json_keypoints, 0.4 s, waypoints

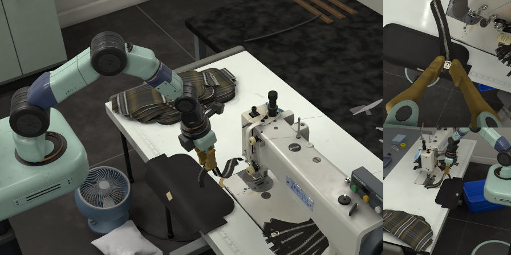R 419 -116 122, 21 2 -98, 9 -100 0, 11. Camera -122 -1134 1184, 34 69 -64, 87 -49 -6
{"arm": {"points": [394.3, -119.2, 239.9, 417.5, -101.3, 122.5, 420.4, -131.7, 122.4]}}

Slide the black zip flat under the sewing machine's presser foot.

{"arm": {"points": [346.9, -164.9, 146.8, 344.8, -150.7, 26.8, 349.5, -178.9, 26.8]}}
